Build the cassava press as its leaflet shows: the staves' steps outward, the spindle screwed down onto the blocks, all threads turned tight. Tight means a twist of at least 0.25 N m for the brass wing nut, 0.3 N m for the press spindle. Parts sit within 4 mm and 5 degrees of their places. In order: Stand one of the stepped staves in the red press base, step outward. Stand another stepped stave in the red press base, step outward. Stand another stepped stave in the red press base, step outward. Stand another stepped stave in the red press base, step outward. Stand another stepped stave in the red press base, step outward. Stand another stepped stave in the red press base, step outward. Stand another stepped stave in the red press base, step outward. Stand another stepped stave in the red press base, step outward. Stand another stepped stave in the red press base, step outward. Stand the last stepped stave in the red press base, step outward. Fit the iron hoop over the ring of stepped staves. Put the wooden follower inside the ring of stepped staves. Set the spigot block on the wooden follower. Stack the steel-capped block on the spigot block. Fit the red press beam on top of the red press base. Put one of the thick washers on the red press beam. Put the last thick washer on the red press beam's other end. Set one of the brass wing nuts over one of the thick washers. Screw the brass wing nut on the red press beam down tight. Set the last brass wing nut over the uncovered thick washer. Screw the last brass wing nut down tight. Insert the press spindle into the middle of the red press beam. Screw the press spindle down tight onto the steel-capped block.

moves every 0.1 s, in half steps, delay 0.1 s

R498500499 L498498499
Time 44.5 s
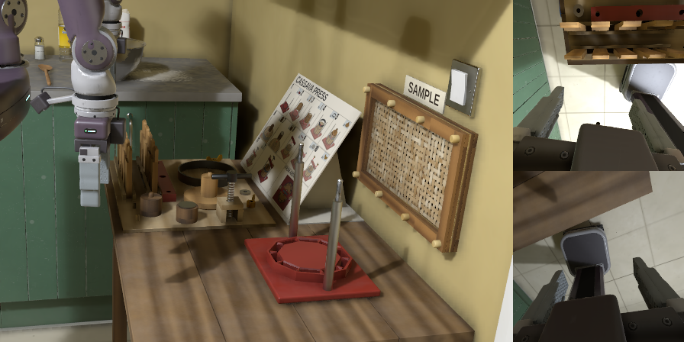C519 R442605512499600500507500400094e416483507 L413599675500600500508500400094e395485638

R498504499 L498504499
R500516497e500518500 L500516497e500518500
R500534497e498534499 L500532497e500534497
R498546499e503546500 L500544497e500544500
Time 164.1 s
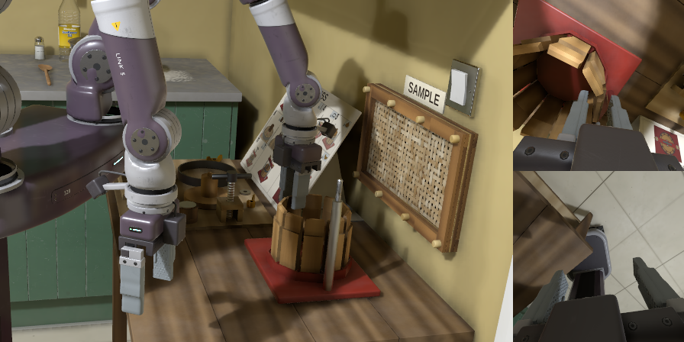C519 R471624467499600500474500403094e445502471 L527627571499600501444499583030e488511569

L483464512500504500500
L464478530500508500500
L447494553500508500500
L439502577500500500500
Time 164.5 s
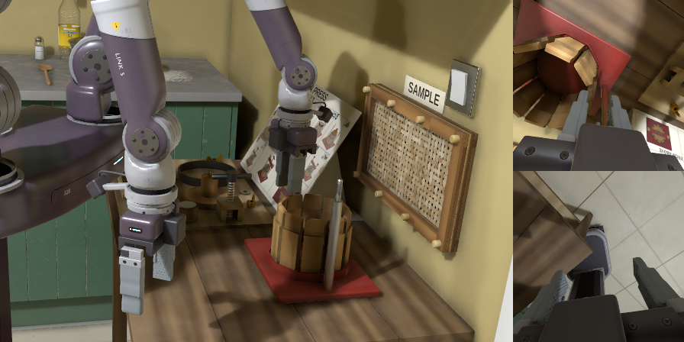C519 R471624467499600500474500403094e445502471 L523620575500600500447500585030e482506571

L437504595500488500494
L445506609500474500500
L457508616502462501500
L469508620502458501500
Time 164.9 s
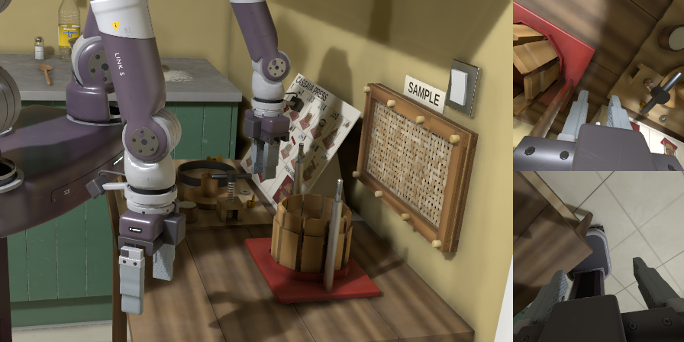C519 R471624467499600500474500403094e445502471 L511621595501600499440501580030e476504583

L479510623503460502500
L487514623503462502500
L495522625503466500500
L505530622503468500500
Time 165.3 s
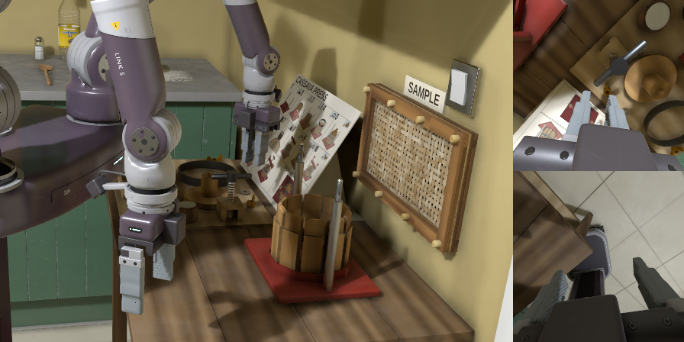C519 R471624468499600500474500403094e445502471 L507624622500600499419501558024e475509599

L507536619504466501500
L507538619504462501500
L500538618503456500500
L484540613503450500500
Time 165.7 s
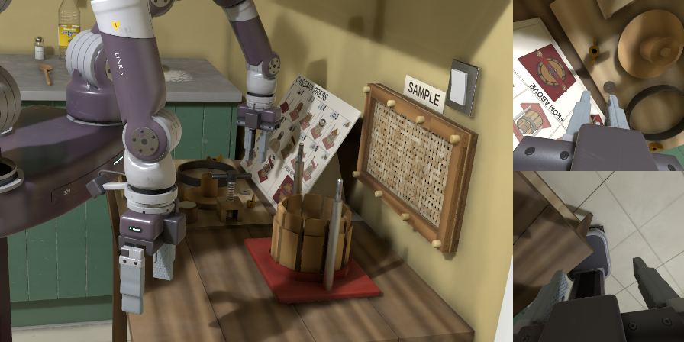C519 R471624468499600500474500403094e445502471 L509631648499600499406500535024e477522615

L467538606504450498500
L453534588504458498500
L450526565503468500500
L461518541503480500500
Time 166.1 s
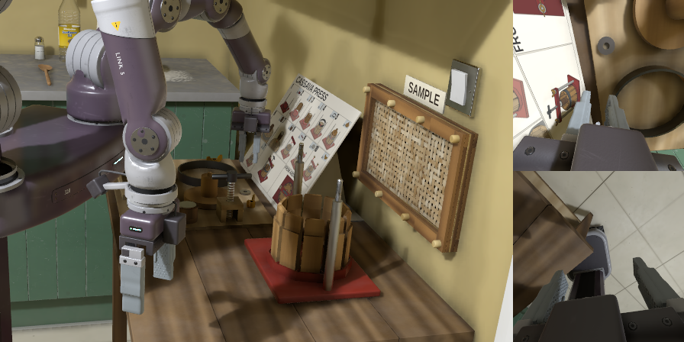C519 R471624468499600500474500403094e445502471 L503640671500600499400500500024e474536628

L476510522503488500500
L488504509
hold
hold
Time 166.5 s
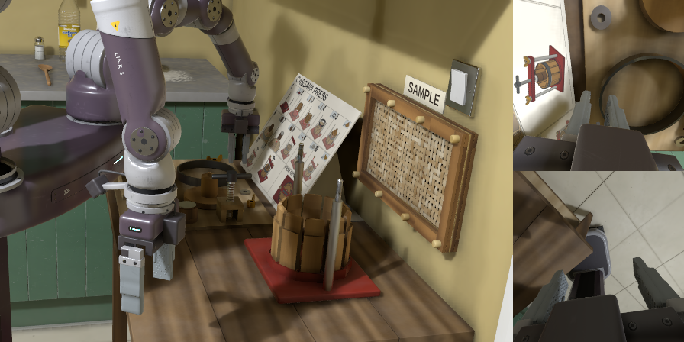C519 R471624468499600500474500403094e445502471 L497643677500600500401500490024e471540632

hold
Re486508502 L491498506500496500500
L483498515500490500500
L475498523501484498500
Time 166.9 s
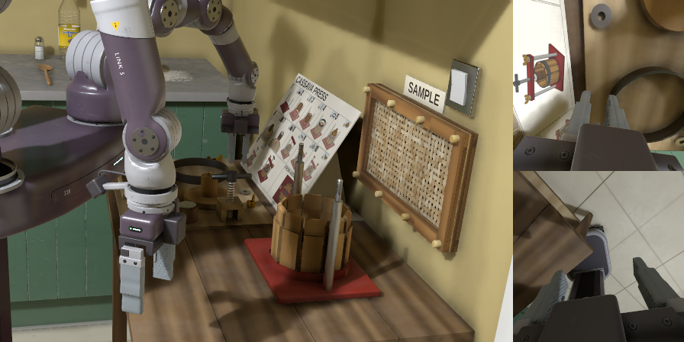C519 R471624468499600500474500403094e444502471 L497643678500600500401500489024e470541632

L470498530501480498500
L475502526500482500500
L484500518500488500500
L491498508502494501500
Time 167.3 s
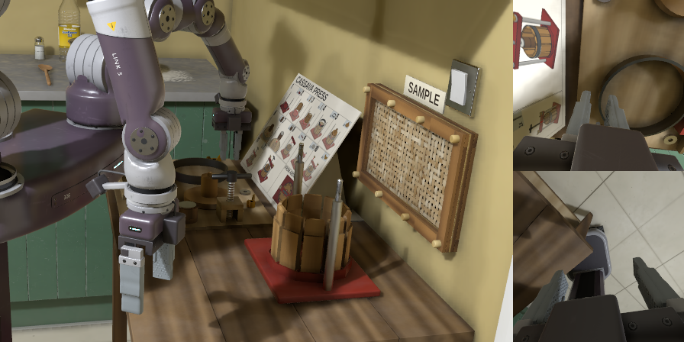C519 R471624468499600500474500403094e443502471 L492644684501600500403501476024e467543635

hold
hold
hold
hold
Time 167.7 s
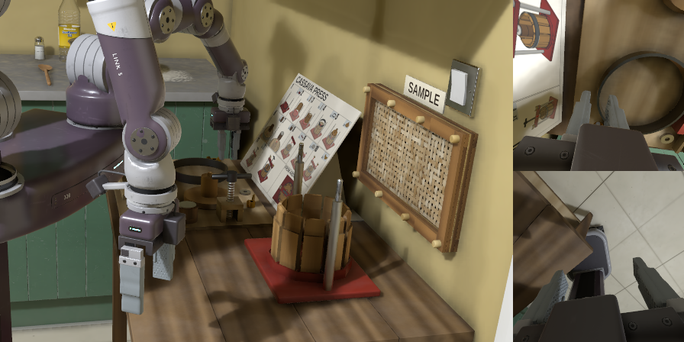C519 R471624468499600500474500403094e443502471 L491644685500600500404500473024e466544635

hold
L497498498
hold
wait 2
L497512500
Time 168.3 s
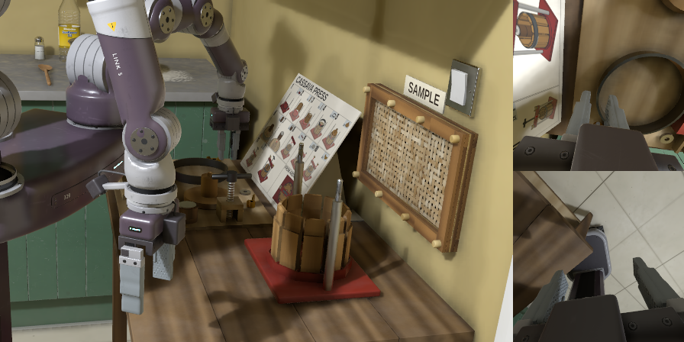C519 R471624468499600500474500403094e443502471 L490644685500600500404500473024e466544635

L497526500498498499500
L499530502
L500526500
L500516497
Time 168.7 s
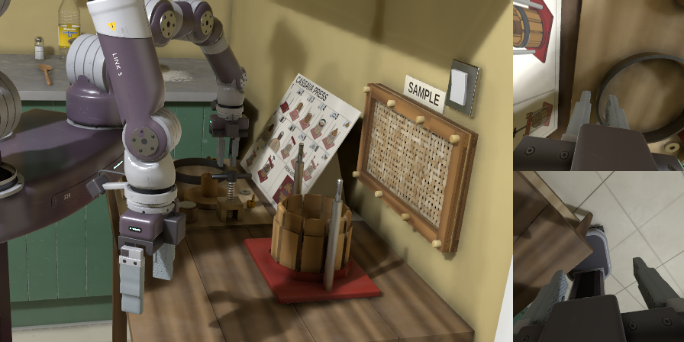C519 R471624468499600500474500403094e443502471 L490649686500600499404500472024e466548636

L500504497501500498476
L498498499
hold
L498498499
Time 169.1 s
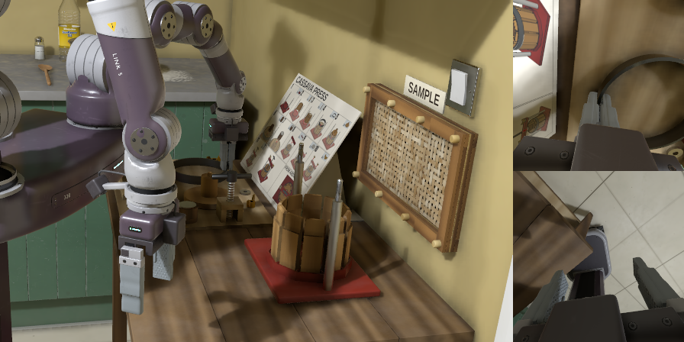C519 R471624468499600500474500403094e443502471 L490651686501600500404501472006e466550637

L498496499
L498482499
L498466496
L498446483
L498434466500502503500
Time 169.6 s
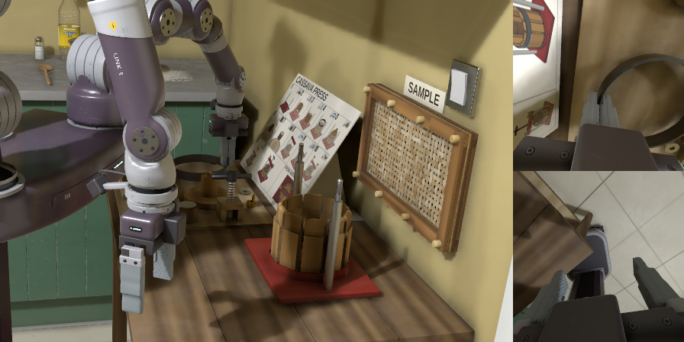C519 R471624468499600500474500403094e443502471 L490647685502600500404502472006e466547636

L499430436
L496432409499504502500
L495438391496506502500
L493446381496506502500
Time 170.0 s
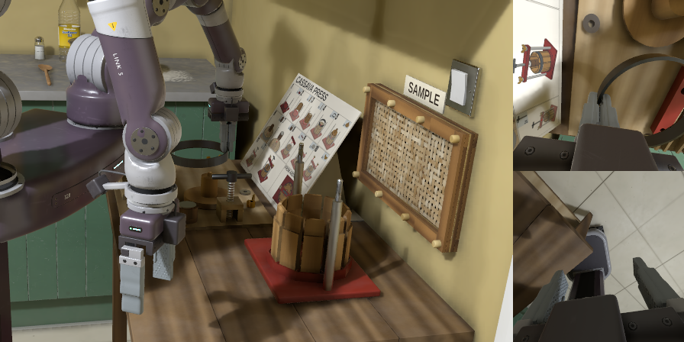C519 R471624468499600500474500403094e443503471 L490632670502600502403502474006e465528627

L489456379498508503500
L488464377498510503500
L487468375496510502500
L484468372496512502500
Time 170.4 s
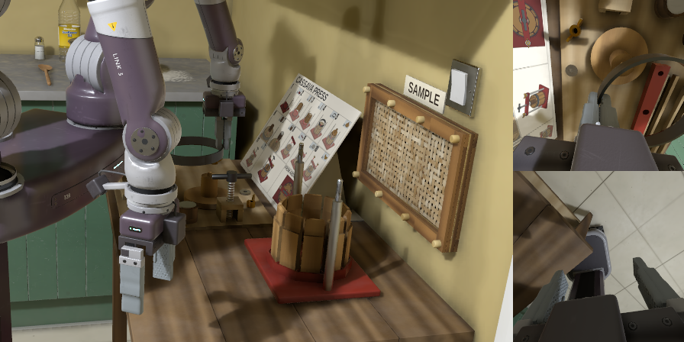C519 R471624468499600500474500403094e443503471 L488624644501600502402502480006e463511611

L481470373496518502500
L480474374498522503500
L485476375498526503500
L490478374496532502500
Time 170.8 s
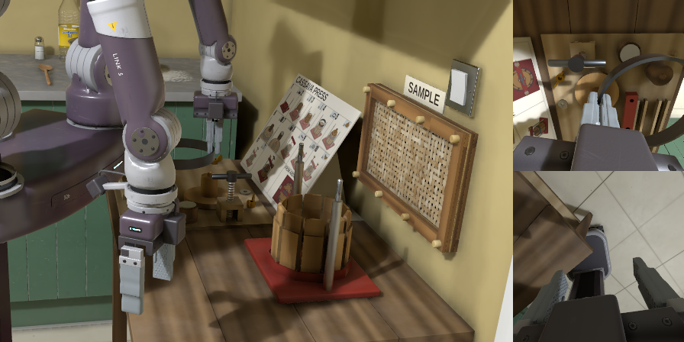C519 R471624468499600500474500403094e443502471 L484618616501600502400501494006e459501594

L503478374496542502500
Re498500499 L515478375498552503500e498476440
Re497500498 L523478377498558503500e504480445
L534478380496558502500
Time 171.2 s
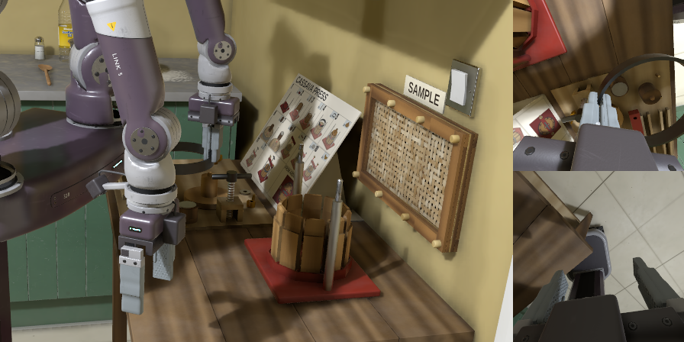C519 R471624467499600500474500403094e443503471 L486613589500600502404500528006e455494578

L549478386494552501500
L564478396497544500500
L580478408497530500500
L593476420497516500500
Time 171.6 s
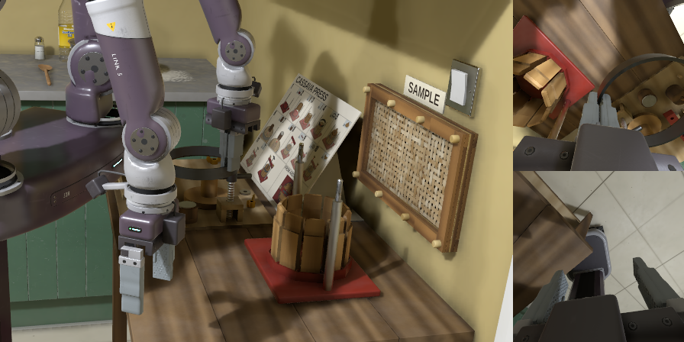C519 R471624467499600500474500403094e443503471 L498609565500600501420499560006e458493567

L601476426
L603476430498504499500
L606478437
L610480448
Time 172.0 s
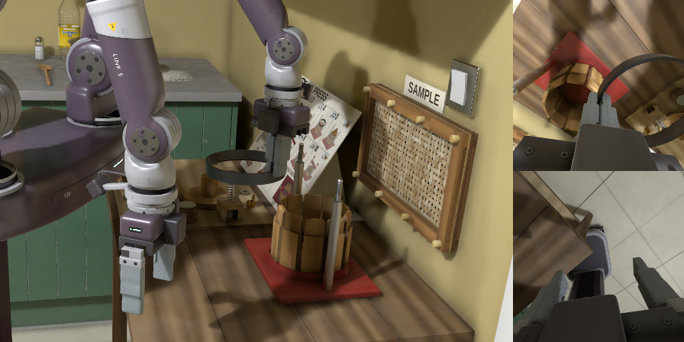C519 R471624467499600500474500403094e443503471 L520604549500600500423500564006e470497560

L612490472501494498500
L610508498501488498500
L589534515500488497500
L564552521500490497500
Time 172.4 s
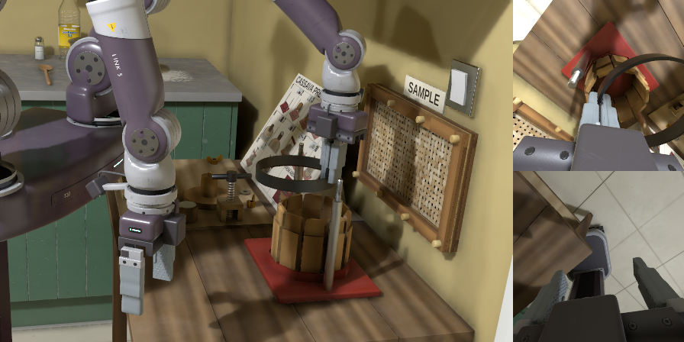C519 R471624467499600500474500403094e443503471 L544605544499600500420499560006e485507556

L539546518
L520530510501496498500
L508512506
hold
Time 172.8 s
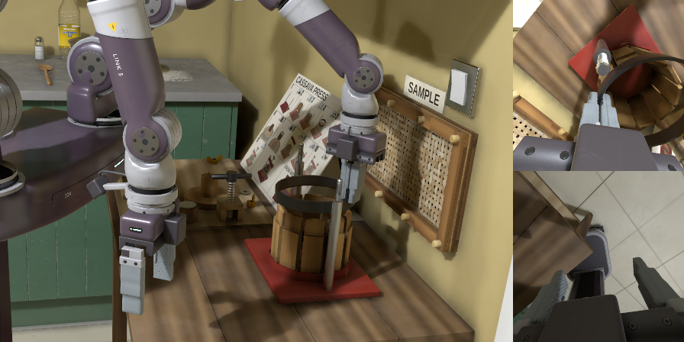C519 R471624467499600500474500403094e443502471 L552615547501600500417501556006e494516557

hold
L498496499
hold
L500500500497500490500
L502504501496498479500
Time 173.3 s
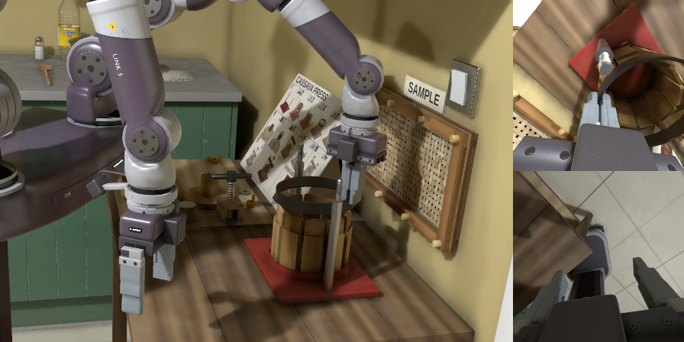C519 R471624467499600500474500403094e443503471 L552615547501600500417501556006e495517557

L498504503497498485500
L496504502
L497506500
L498508499
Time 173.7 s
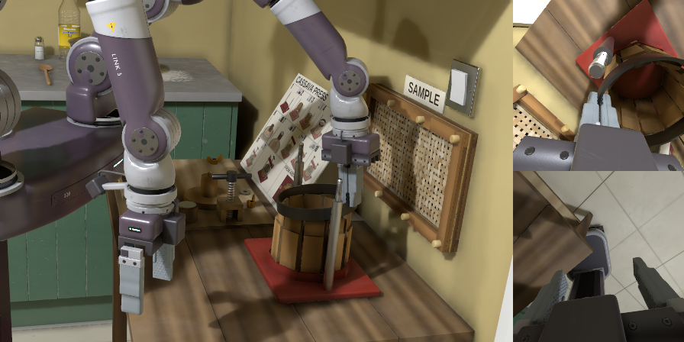C519 R471624467499600500474500403094e443503471 L552616548512599497418512555006e492515558

L498508499
L497506500
L496504502
L494506501
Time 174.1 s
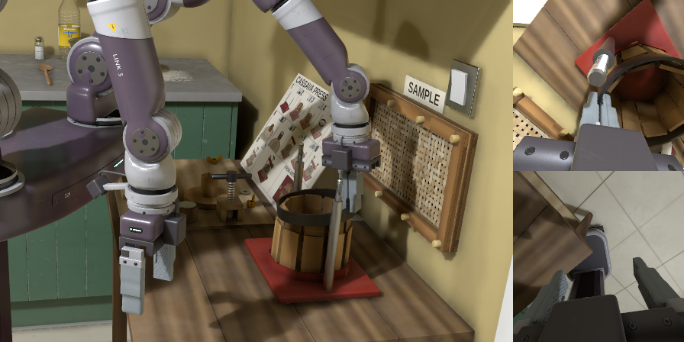C519 R471624467499600500474500403094e443503471 L553619547512599497418511556006e493516558

L496508499
L497508500
L497506500
L497506500
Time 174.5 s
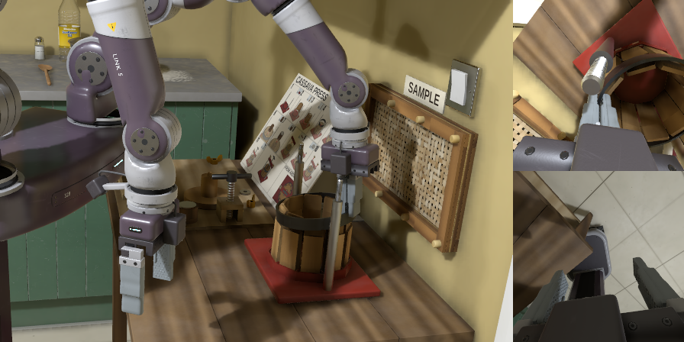C519 R471624467499600500474500403094e443503471 L553621547511599497418511556006e494518558

hold
hold
L497496500
hold
hold
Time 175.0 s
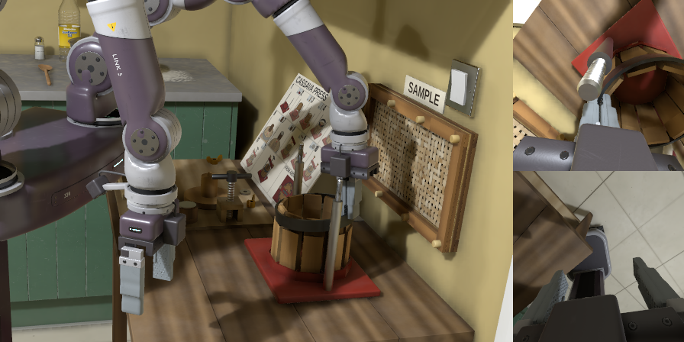C519 R471624467499600500474500403094e443503471 L552622547511599497418511556006e495518558

hold
hold
hold
L500498500500500500512
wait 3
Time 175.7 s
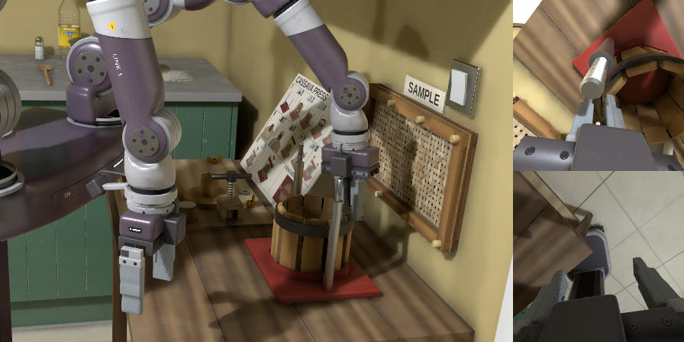C519 R471624467499600500474500403094e443503471 L553622547511599497418511555018e495518558

L497492500
L497478500
L497460500
L496446502
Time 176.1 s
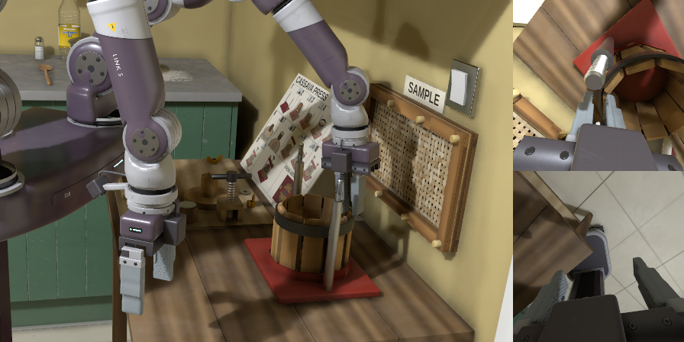C519 R471624467499600500474500403094e443503471 L553619548511599497418511556018e494517558

L495448516500496500540
L493464542500488500540
L491480571502482501531
L488492594500478503500
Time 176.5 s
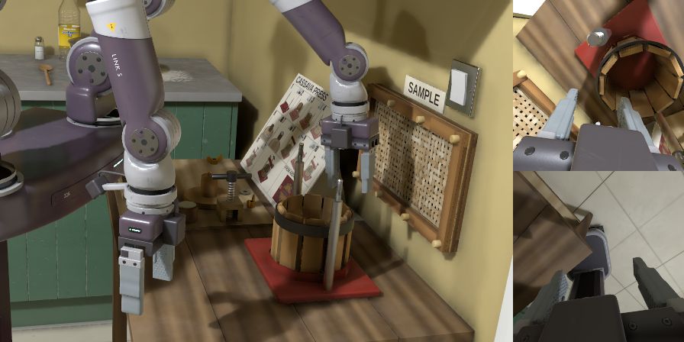C519 R471624467499600500474500403094e443503471 L552610554511599498414511550067e490511561

L487498609500476503500
L484500616502478504500
L480502618502480504500
L474504616502482504500
